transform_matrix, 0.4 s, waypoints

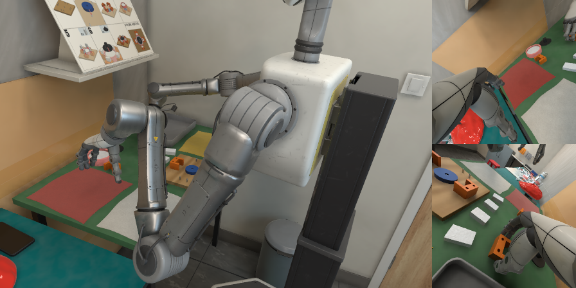R 694 -171 27, 0 0 -100, -22 98 0, 61, tips 12 12 134, 25 89 136, 7 89 136, -11 43 71. L 487 263 196, 0 0 -100, -100 0 0, 104, tips 9 10 133, 25 -112 135, 6 -113 135, -11 -113 131. Base. Camera -118 771 696, 40 -79 -46, -86 -50 10
right matrix: -0.976 -0.217 -0.001 0.694 -0.217 0.976 -0.002 -0.171 0.001 -0.002 -1.000 0.027; gripper: 0.061; thumb: 0.012 0.012 0.134; index: 0.025 0.089 0.136; middle: 0.007 0.089 0.136; ring: -0.011 0.043 0.071
left matrix: 0.000 -1.000 -0.002 0.487 -1.000 0.000 0.000 0.263 0.000 0.002 -1.000 0.196; gripper: 0.104; thumb: 0.009 0.010 0.133; index: 0.025 -0.112 0.135; middle: 0.006 -0.113 0.135; ring: -0.011 -0.113 0.131
base: 0.000 0.000 0.000

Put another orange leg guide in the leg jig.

right matrix: -0.976 -0.217 0.000 0.694 -0.217 0.976 -0.003 -0.171 0.000 -0.003 -1.000 0.023; thumb: 0.012 0.011 0.134; index: 0.026 0.090 0.136
left matrix: 0.000 -1.000 -0.001 0.487 -1.000 0.000 0.000 0.263 0.000 0.001 -1.000 0.196
